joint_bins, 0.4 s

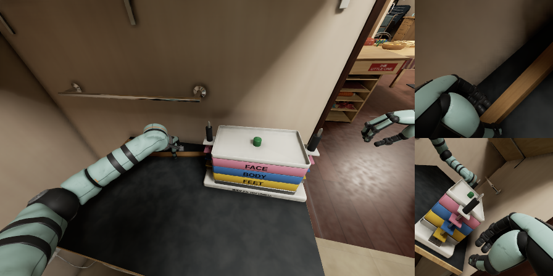R joints 73 64 -24 58 155 -109 -30, 623 -316 197, 5 34 -94, 21 91 35, 14, tips 13 26 105, 18 53 105, 3 53 105. L joints 56 55 -33 91 62 -85 72, 657 295 13, 3 0 -100, -99 -16 -3, 25, tips 12 -16 105, 17 -53 105, 4 -53 106. Torso joints 132. Base. Head 14 24. Camera 232 21 487, 74 22 -64, 23 -97 -7

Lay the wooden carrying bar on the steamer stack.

128 128 128 128 128 128 128 45 128 128 128 128 128 128 128 128 128 128 128 128 128 128 128 128 19 129 122 126 128 132 127 128 130 127 128 128 128 128 128 128
